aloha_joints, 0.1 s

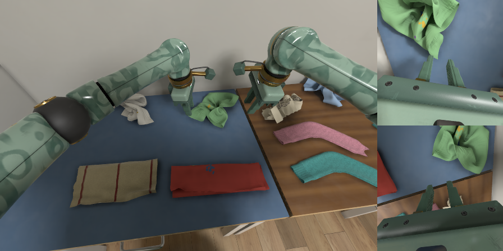R joints 78 40 -65 98 107 -112 -7, 558 -194 903, 16 10 -98, 98 9 17, 30. L joints 79 5 -67 61 99 -104 -18, 596 -3 850, 4 -19 -98, -98 19 -8, 30. Torso joints 265. Base. Head 0 52. Camera 173 0 1292, 62 0 -79, 0 -100 0
[1.377, 0.085, -1.173, 1.067, 1.720, -1.823, -0.319, 0.27, 1.361, 0.696, -1.127, 1.705, 1.866, -1.954, -0.129, 0.27, 0.265, 0.000, 0.000, 0.000, 0.002, 0.907]

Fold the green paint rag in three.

[1.381, 0.059, -1.169, 1.017, 1.715, -1.814, -0.360, 0.27, 1.361, 0.696, -1.127, 1.704, 1.866, -1.953, -0.129, 0.27, 0.265, 0.000, 0.000, 0.000, 0.002, 0.908]
